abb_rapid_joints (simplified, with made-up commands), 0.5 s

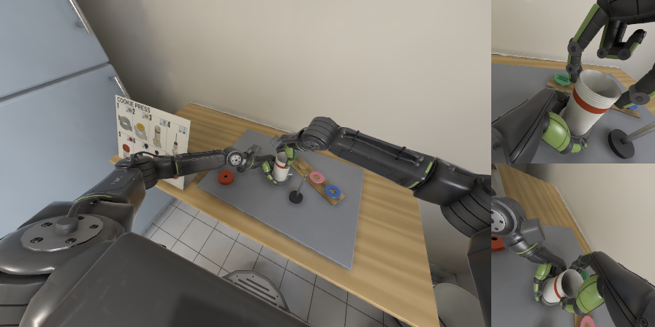R joints 83 16 -89 90 57 -62 48, 527 59 143, -1 0 -100, 83 55 -1, 52, tips 16 14 124, 24 81 125, 6 81 125, -9 40 59, -21 40 53. L joints 49 42 -72 88 84 -23 40, 528 63 37, -13 -77 -62, -99 11 6, 67, tips 16 -6 124, 24 -85 125, 7 -91 125, -10 -42 56, -22 -42 51. Torso joints 466. Base. Camera 95 32 591, 60 25 -76, 39 -92 0
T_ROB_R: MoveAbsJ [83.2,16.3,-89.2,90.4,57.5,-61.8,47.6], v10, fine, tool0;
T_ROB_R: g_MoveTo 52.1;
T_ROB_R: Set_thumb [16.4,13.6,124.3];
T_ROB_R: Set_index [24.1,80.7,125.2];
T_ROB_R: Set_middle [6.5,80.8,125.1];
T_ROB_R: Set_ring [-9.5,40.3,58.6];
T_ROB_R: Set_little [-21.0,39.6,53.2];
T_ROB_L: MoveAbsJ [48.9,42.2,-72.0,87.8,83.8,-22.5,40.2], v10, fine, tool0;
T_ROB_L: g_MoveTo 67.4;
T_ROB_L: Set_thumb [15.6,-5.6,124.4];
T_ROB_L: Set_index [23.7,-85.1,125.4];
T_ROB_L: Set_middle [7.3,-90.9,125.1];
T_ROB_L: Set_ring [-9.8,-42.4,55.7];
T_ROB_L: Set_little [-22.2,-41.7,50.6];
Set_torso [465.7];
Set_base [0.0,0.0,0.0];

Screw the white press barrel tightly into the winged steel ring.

T_ROB_R: MoveAbsJ [81.5,1.3,-87.8,82.2,44.5,-97.2,99.1], v150, fine, tool0;
T_ROB_R: g_MoveTo 37.4;
T_ROB_R: Set_thumb [15.4,31.2,121.4];
T_ROB_R: Set_index [22.8,71.4,124.5];
T_ROB_R: Set_middle [6.1,70.8,123.1];
T_ROB_R: Set_ring [-10.4,42.0,56.4];
T_ROB_R: Set_little [-20.9,40.2,51.8];
T_ROB_L: MoveAbsJ [48.9,42.1,-72.0,87.7,83.7,-22.6,40.4], v10, fine, tool0;
T_ROB_L: g_MoveTo 52.4;
T_ROB_L: Set_thumb [17.6,-40.6,118.9];
T_ROB_L: Set_index [22.7,-66.5,123.4];
T_ROB_L: Set_middle [6.7,-71.9,122.8];
T_ROB_L: Set_ring [-9.9,-42.6,55.6];
T_ROB_L: Set_little [-21.7,-41.8,50.9];
Set_base [0.0,-0.1,0.0];
